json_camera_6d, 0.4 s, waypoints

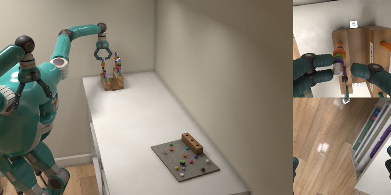R -464 12 1385, -1 90 43, 72 -29 63, 126, tips 0 -75 146, 12 74 147, -12 74 147. L -313 -272 2449, 0 90 43, 100 -4 8, 22, tips 0 20 129, 12 -19 131, -12 -19 131. Base. Camera 1772, 0 -90 -43
{"right": {"position": [-0.464, 0.012, 1.385], "rotation": [-0.698, -0.315, 0.643, 0.716, -0.295, 0.633], "gripper": 0.126, "thumb": [0.000, -0.075, 0.146], "index": [0.012, 0.074, 0.147], "middle": [-0.012, 0.074, 0.147]}, "left": {"position": [-0.313, -0.272, 2.449], "rotation": [-0.086, -0.424, 0.901, 0.996, -0.036, 0.078], "gripper": 0.022, "thumb": [0.000, 0.020, 0.129], "index": [0.012, -0.019, 0.131], "middle": [-0.012, -0.019, 0.131]}, "base": [0.000, 0.000, 0.000]}

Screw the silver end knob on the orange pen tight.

{"right": {"position": [-0.464, 0.012, 1.385], "rotation": [-0.698, -0.315, 0.643, 0.716, -0.295, 0.633], "gripper": 0.126, "thumb": [0.000, -0.075, 0.146], "index": [0.012, 0.074, 0.147], "middle": [-0.012, 0.074, 0.147]}, "left": {"position": [-0.315, -0.274, 2.451], "rotation": [-0.861, -0.216, 0.460, 0.509, -0.371, 0.777], "gripper": 0.022, "thumb": [0.000, 0.020, 0.129], "index": [0.012, -0.019, 0.131], "middle": [-0.012, -0.019, 0.131]}, "base": [0.000, 0.000, 0.000]}
